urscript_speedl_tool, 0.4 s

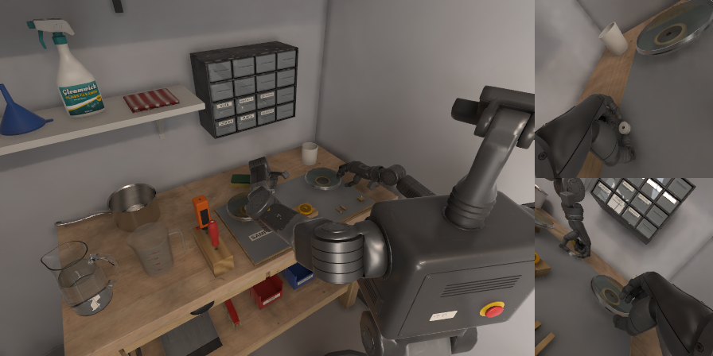R 318 750 1033, -37 86 37, -60 -52 61, 30, tips 15 24 124, 21 69 125, 4 69 125, -12 70 122, -27 72 109. L 12 825 1053, 0 100 0, -34 0 -94, 19, tips 17 -24 106, 17 -71 107, 6 -44 74, -10 -40 66, -22 -39 60. Base. Camera 836, -1 58 81, 100 1 0

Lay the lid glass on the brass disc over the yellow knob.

speedl(in_tool([0.000, 0.000, 0.000, 0.00, 0.00, 0.00]), a=5) # right
rq_move(176) # right
set_thumb([0.000, 0.000, 0.000]) # right
set_index([0.000, 0.000, 0.000]) # right
set_middle([0.000, 0.000, 0.000]) # right
set_ring([0.000, 0.000, 0.000]) # right
set_little([0.000, 0.000, 0.000]) # right
speedl(in_tool([0.001, 0.000, 0.000, 0.00, 0.00, -0.01]), a=5) # left
rq_move(222) # left
set_thumb([0.000, -0.013, 0.000]) # left
set_index([0.000, 0.013, 0.000]) # left
set_middle([0.000, 0.000, 0.000]) # left
set_ring([0.000, 0.000, 0.000]) # left
set_little([0.000, 0.000, 0.000]) # left
set_base([0.000, 0.000, 0.000])
